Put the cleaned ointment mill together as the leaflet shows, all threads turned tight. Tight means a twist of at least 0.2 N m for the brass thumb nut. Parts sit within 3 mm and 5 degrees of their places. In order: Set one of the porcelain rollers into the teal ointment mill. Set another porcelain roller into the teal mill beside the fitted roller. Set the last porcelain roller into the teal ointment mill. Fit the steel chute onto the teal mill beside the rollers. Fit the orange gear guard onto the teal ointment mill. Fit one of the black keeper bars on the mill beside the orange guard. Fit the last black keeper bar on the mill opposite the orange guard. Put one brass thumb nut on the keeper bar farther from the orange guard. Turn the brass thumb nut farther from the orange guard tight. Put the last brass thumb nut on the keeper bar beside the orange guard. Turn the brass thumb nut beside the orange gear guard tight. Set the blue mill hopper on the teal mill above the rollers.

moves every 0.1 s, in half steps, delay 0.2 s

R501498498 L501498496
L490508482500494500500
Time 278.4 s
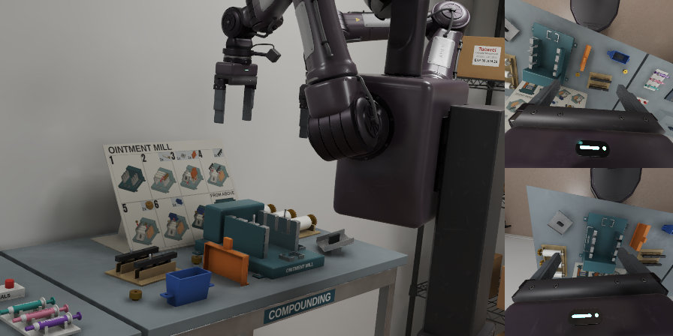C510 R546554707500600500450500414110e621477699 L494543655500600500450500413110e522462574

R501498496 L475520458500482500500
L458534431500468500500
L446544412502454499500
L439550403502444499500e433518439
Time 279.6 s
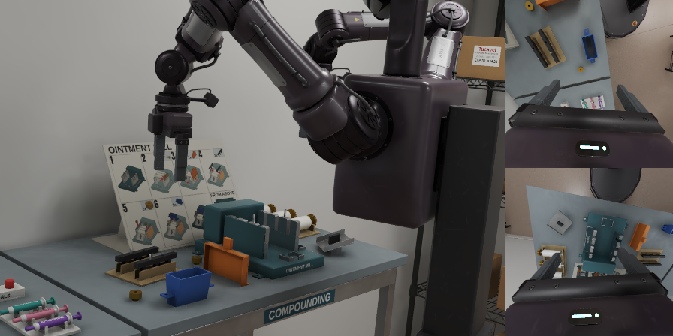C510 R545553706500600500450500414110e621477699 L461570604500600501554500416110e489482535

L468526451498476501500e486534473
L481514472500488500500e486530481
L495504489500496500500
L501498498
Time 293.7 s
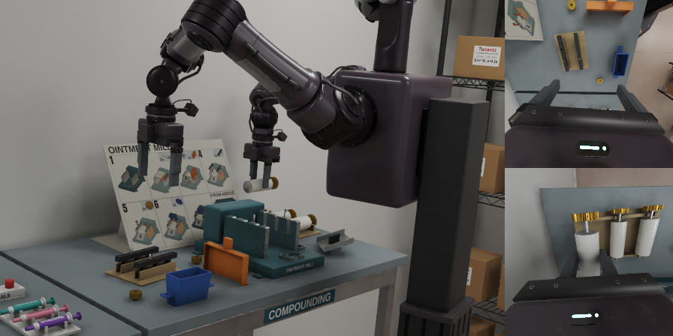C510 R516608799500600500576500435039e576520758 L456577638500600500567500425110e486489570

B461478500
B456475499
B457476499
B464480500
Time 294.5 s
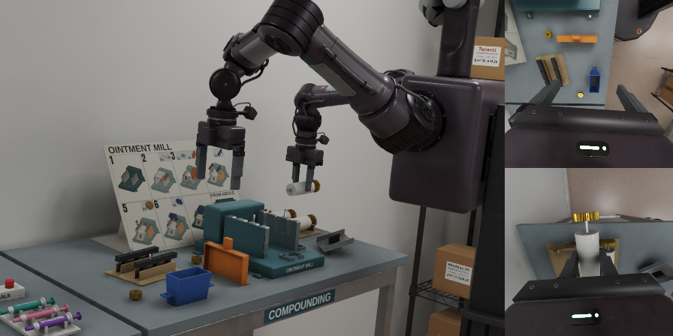C510 R548607798500600500576500435039e606521756 L488576636500600500566500425110e516489569

hold
hold
hold
hold
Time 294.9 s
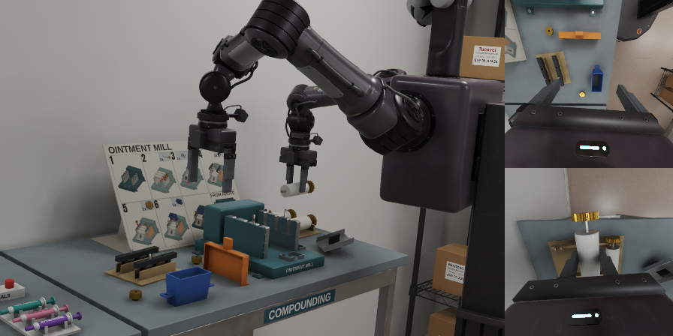C510 R545608798501600500576500435039e607520756 L485577636501600500567500425110e516489568

hold
hold
hold
R492488467503500503500
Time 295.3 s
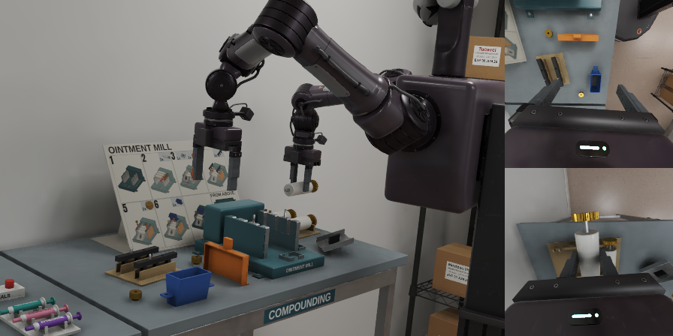C510 R547608798500600500576500435039e606520756 L486577636500600500566500425110e516489569

R483480436507502508500
R471474413512502511500
R462472396515502514500
R456472388516502518500
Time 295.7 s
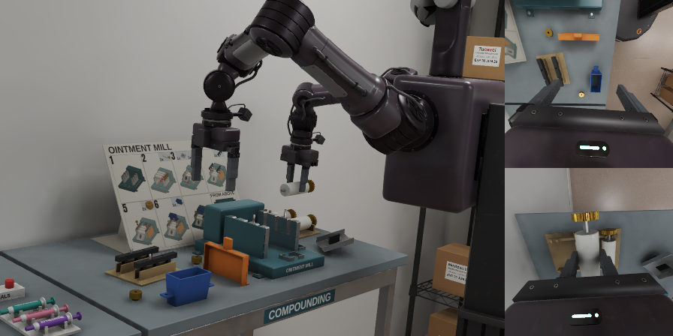C510 R542605786495600505575507435039e614518759 L486576636500600500567500425110e516489568

R453472387516502518500e501486498
R454470389517502520500e483484493
R456470388519502521500e472486490
R457470387519502521500e453488483
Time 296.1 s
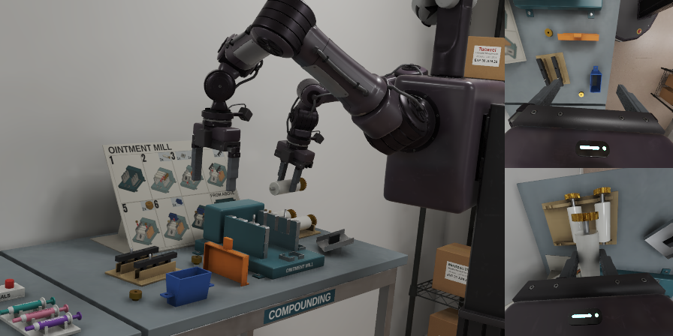C510 R532600762481596519572527436039e616516759 L486577636500600500567500425110e516489569

R456470388519502521500e436488475
R456470388519502521500e421468459
R456472388517502520500e410444437
R457480387517502520500e401440415
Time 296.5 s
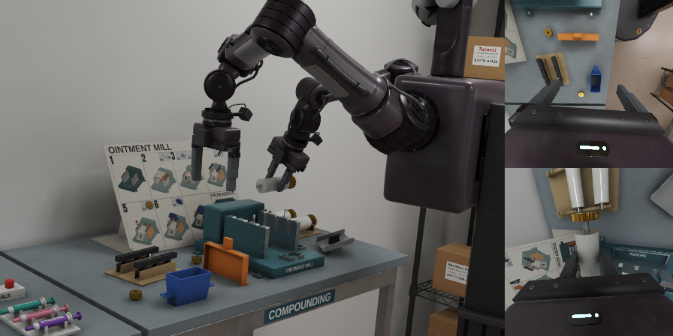C510 R522594737466588533565547440039e604511753 L486576636500600500566500425110e516489569

R461496393516502518500e399456403
R469526413513500517500e409496413
R478552440510500514500e426530435
R491556471507500508500
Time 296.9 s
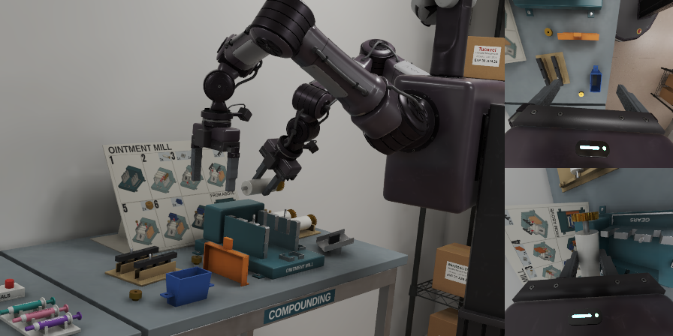C510 R512594714455578544556563446039e583502734 L486577635500600500567500425110e516489569

R500544494
R505522503501500502500
R506504500
hold
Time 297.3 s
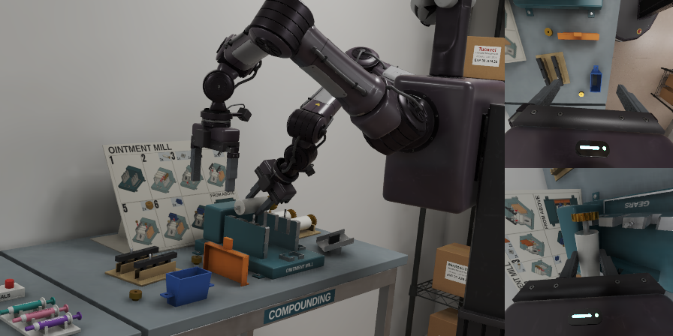C510 R510605711452575546554567448039e576509729 L486577636500600500566500425110e516489569

hold
hold
hold
R503498503
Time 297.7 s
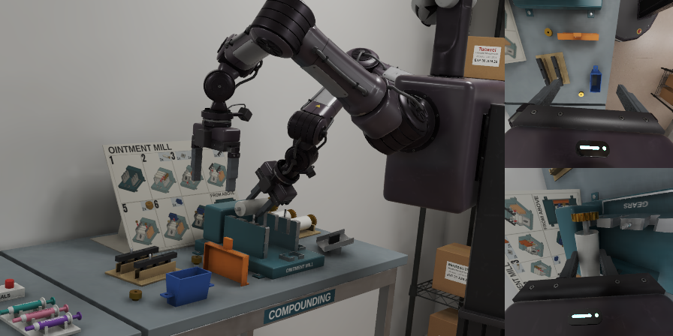C510 R511604710452575546554567448039e576509728 L486577636500600500567500425110e516489569

R504498505
hold
R504496501
hold
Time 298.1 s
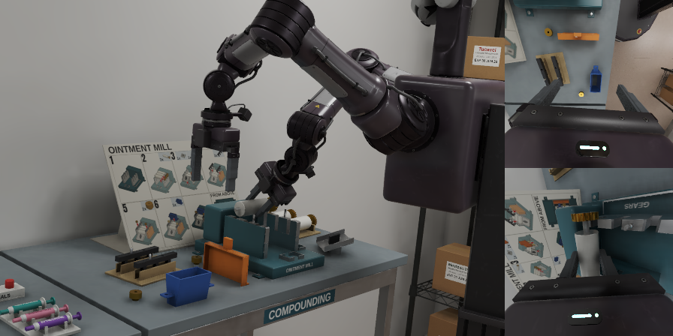C510 R511605711452575546554567448039e576509729 L486577636500600500567500425110e516489569

hold
R502496501502502501500
hold
R504498501500502500500
R504502501
